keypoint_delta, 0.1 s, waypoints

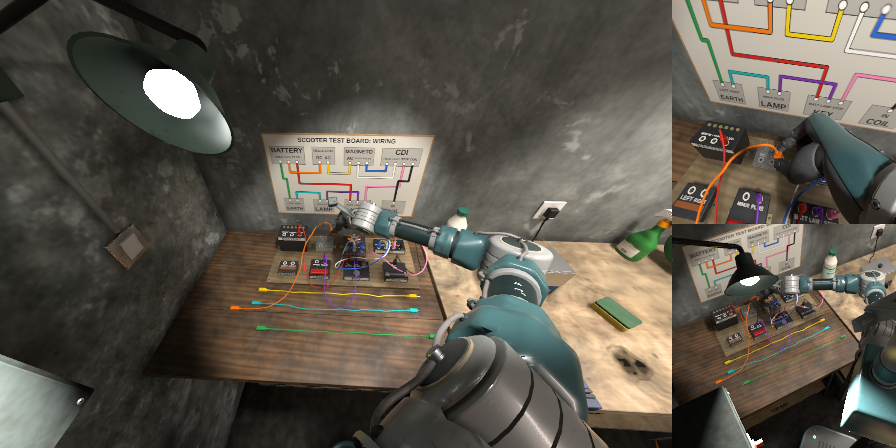R -9 546 590, -51 85 12, 18 -3 98, 0, tips 14 37 124, 16 57 126, 7 45 63, -10 43 56, -22 42 51. Base. Camera 718, 0 66 75, 100 0 0

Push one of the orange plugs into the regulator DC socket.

R491562529461469511462468511t507532484i506468483m500500500r500500500l501499500 B500500500
